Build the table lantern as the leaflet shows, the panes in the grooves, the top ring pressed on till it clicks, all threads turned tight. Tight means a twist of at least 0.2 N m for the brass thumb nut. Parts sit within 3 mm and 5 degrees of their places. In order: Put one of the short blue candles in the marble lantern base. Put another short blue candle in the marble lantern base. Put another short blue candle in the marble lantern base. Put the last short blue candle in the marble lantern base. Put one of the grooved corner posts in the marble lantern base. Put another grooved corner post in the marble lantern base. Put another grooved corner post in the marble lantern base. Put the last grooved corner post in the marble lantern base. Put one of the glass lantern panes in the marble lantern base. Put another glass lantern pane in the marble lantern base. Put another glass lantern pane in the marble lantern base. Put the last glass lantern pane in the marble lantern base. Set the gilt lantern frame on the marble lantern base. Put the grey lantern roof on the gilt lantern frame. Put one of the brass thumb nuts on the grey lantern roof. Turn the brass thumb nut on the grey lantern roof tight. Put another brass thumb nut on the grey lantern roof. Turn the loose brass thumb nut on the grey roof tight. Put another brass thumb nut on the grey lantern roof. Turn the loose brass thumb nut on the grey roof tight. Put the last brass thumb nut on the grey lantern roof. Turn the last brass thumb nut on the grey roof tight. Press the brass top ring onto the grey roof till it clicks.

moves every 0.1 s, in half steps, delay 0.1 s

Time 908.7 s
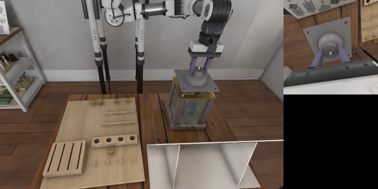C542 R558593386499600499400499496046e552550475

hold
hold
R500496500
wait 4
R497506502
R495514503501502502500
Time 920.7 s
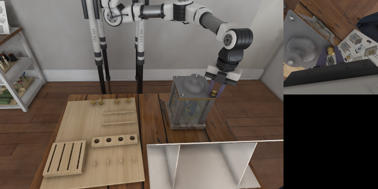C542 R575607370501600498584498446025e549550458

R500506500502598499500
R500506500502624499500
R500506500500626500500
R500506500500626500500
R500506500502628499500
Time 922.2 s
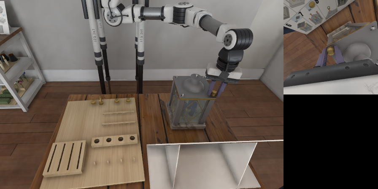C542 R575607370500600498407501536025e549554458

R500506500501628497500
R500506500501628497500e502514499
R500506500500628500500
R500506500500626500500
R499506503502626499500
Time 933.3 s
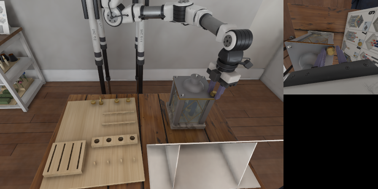C542 R575608370501600498545498411033e549551458

R500498500500374500500
R498500501498374501500
R500500500498400501467
R500500500499448503500
R500500500501484502500
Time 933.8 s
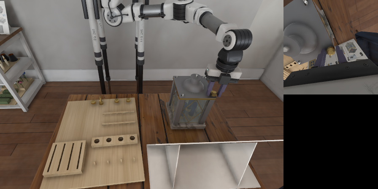C542 R575608370501600498599499488033e549549458

hold
hold
hold
R500500500500528500500
R500500500500574500500
R500500500500610500500
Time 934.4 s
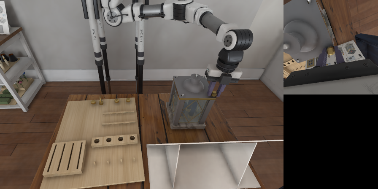C542 R575608370500600498599499484025e549549458

R500500500499624498500
R500500500499626498500
R500500500501626497500
R500500500501626497500
R500500500499626498500
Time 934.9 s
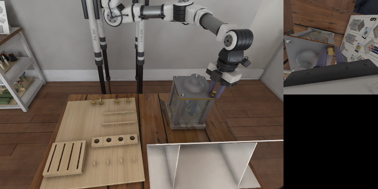C542 R575608370500600498537498407025e549551458

R500500500500626500500
R500500500500626500500
R500500500500626500500e502512499
R500500500500626500500
R500500500501626497500
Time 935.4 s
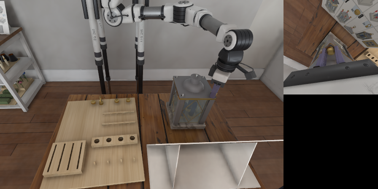C542 R575608370500600498434499425025e549553458

R500500500501626497500
R500500500502626499500
R500500500502628499500
R500500500500628500500
R500500500500626500500
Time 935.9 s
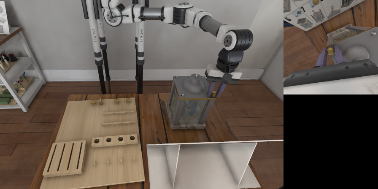C542 R575608370500600498403501526025e549554458

R500500500499626498500
R500500500499626498500
R500500500499626498500
R500500500500626500500
R500500500500626500500
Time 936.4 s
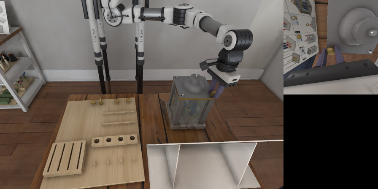C542 R575608370500600498479502598025e549555458

R500500500501626497500
R500500500501626497500
R500500500500626500500e500510500
R500500500502600499500
R500500500502554499500
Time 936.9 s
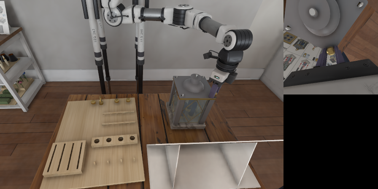C542 R575608370500600498578501562025e550556458

hold
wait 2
R500500500500500500510
R500500500500500500508
hold
hold
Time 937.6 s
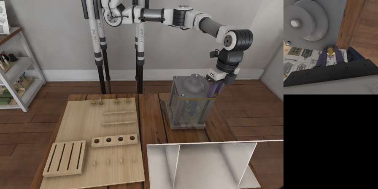C542 R575608370500600498591500542025e549557458

hold
hold
R500500500500472500500
R500500500500426500500
R500500500500390500500
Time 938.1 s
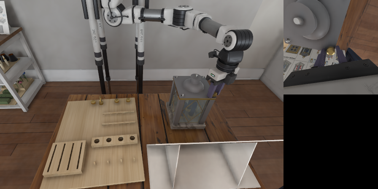C542 R575608370500600498584501553033e549557458

R500500500498376501500
R500500500498374501500
R501500502500374500500
R500500500500374500500
R500500500498374501500
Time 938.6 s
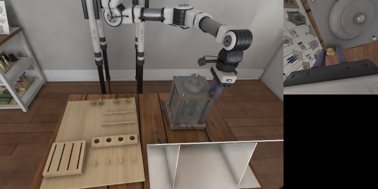C542 R575608370501600498493502600033e549556458

R500500500498374501500
R500500500499374503500
R500500500499374503500
R500500500500374500500
R500500500500374500500
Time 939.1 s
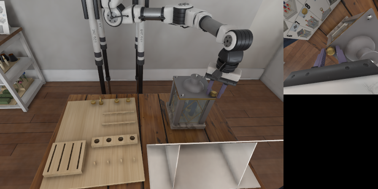C542 R575608370500600498408501539033e549554458

R500500500500374500500
R500500500498374501500e502502499
R500500500498374501500
R500500500498374501500
R500500500501374502500
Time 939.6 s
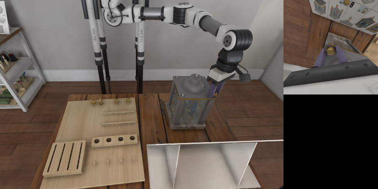C542 R575608370501600498424499435033e549554458

R500500500501374502500
R500500500500374500500
R500500500500374500500
R500500500498374501500
R500500500498374501500
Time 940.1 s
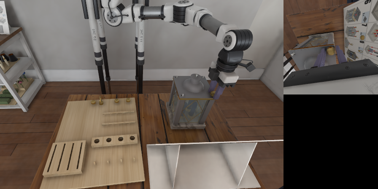C542 R575608370500600498524498403033e549552458

R500500500500374500500
R500498500501374502500
R499500498501374502500
R500500500498400501467
R500500500500448500500
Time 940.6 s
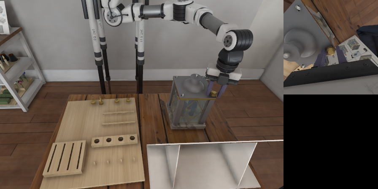C542 R575608370500600498597499477033e549550458

R501500502500484500500
hold
hold
hold
R500500500500528500500
R500500500500574500500
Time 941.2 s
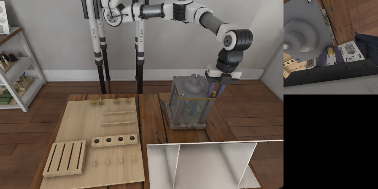C542 R575608370500600498600499490025e549549458

R500500500500610500500
R500500500501624497500
R500500500501626497500
R500500500499626498500
R500500500500626500500
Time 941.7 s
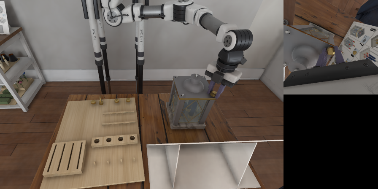C542 R575608370501600498556498417025e549550458

R500500500500626500500e503518501
R500500500500626500500
R500500500500626500500
R500500500499626498500
R500500500501626497500
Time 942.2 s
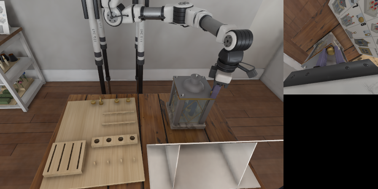C542 R575608370500600498452498412025e549553458

R500500500501626497500
R500500500502626499500
R500500500502626499500
R500500500501626497500
R500500500499628498500
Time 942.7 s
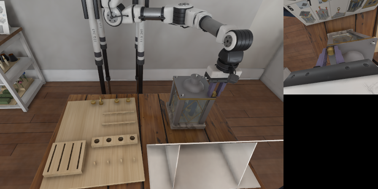C542 R575608370500600498400500503025e549554458

R500500500499628498500
R500500500501626497500
R500500500501626497500
R500500500500626500500
R500500500500626500500
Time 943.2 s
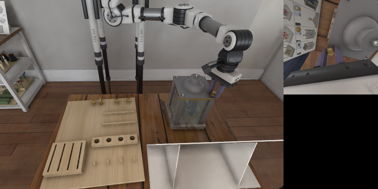C542 R575608370501600498459502591025e549555458

R500500500500626500500
R500500500499626498500
R500500500499626498500
R500500500502626499500
R500500500502600499500
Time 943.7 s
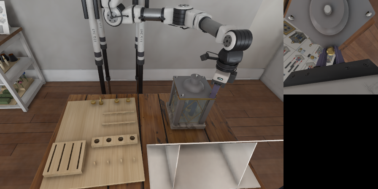C542 R575608370500600498563502578025e550556458

R500500500502554499500
hold
hold
hold
R500500500499500498510
R500500500499500498508
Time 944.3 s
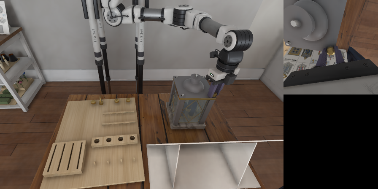C542 R575608370500600498591501542025e549556458

hold
hold
hold
hold
R500500500500474500500e501508497
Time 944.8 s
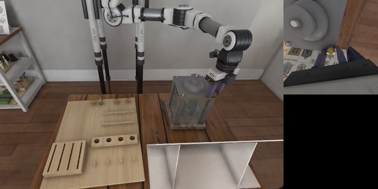C542 R575608370501600498591500542033e550556458

R500500500500428500500
R500502500499392503500
R500500500499380503500
R500500500500378500500
R500500500500378500500
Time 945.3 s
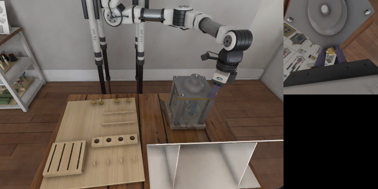C542 R575608370500600498548502588033e550557458

R500500500500378500500
R500500500498378501500
R500500500498378501500
R500500500498378501500
R500500500499378503500
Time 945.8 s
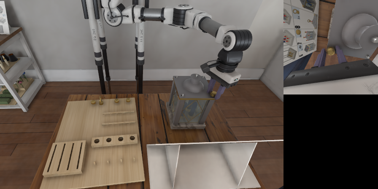C542 R575608370501600498446502584033e550556458

R500500500501378502500
R500500500500378500500
R500500500500378500500
R500500500498378501500
R500500500498378501500
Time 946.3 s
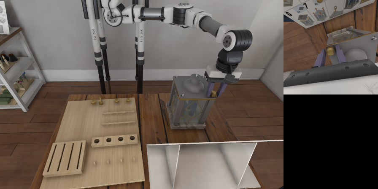C542 R575608370501600498400501493033e549554458

R500500500500378500500
R500500500500378500500
R500500500500378500500
R500500500498378501500
R500500500498378501500
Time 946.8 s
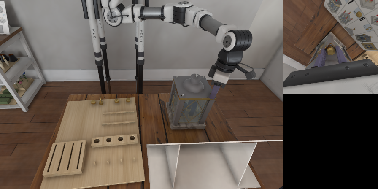C542 R575608370501600498458499409033e549553458

R500500500498378501500
R500500500501378502500
R500500500501378502500
R500500500500402500467
R500500500500448500500
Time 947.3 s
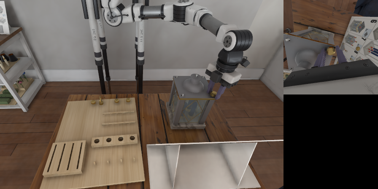C542 R575608370500600498559498420033e549551458

hold
hold
hold
hold
R500500500500524500500
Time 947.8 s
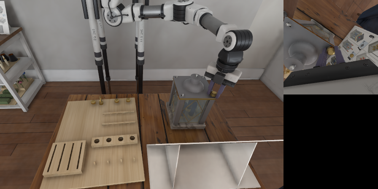C542 R575608370501600498576499435025e549550458

R500500500500566500500
R500500500500600500500e503516501
R500500500500614500500
R500500500500616500500
R500500500499614498500
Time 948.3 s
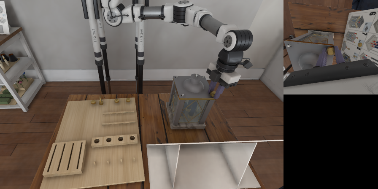C542 R575608370500600498527498404025e549552458

R500500500499614498500
R500500500499614498500
R500500500500616500500
R500500500502616499500
R500500500502614499500
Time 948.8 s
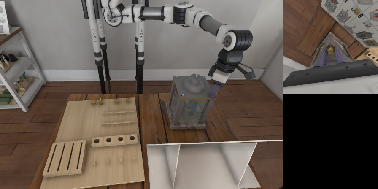C542 R575608370500600498433499426025e549554458

R500500500502614499500
R500500500499614498500
R500500500499616498500
R500500500501616497500
R500500500501616497500
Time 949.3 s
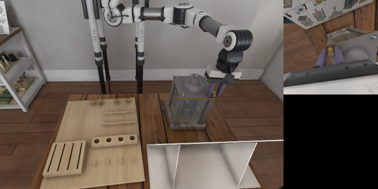C542 R575608370500600498401501517025e549555458

R500500500502590499500
R500500500500548500500
R500500500500516500500
hold
hold
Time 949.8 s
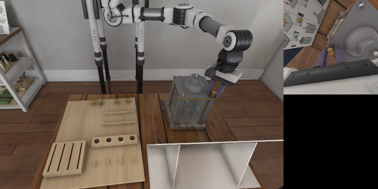C542 R575608370501600498429502570025e549555458

R500500500500536500500
R500500500500564500500
R500500500500554500500
hold
hold
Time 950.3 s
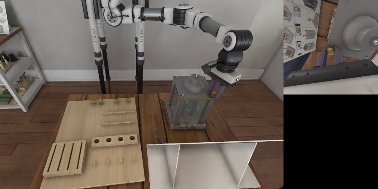C542 R575608370500600498453502588025e549555458

hold
R500500500500536500500
R500500500500566500500
R500500500500556500500
hold
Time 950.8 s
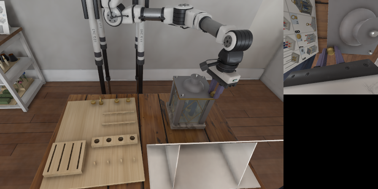C542 R575608370500600498474502597025e549555458

hold
hold
hold
R498500501500516500500
R498500501500526500500
R500500500500522500500
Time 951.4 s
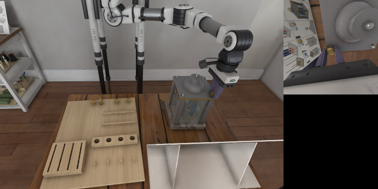C542 R575608370500600498486502599025e549555458

hold
hold
R500500500499538498500
R500500500499566498500
R500500500500556500500
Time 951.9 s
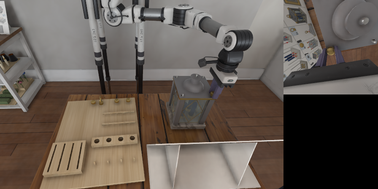C542 R575608370500600498503502600026e549555458

hold
hold
hold
R500500500499534498500
R500500500499564498500
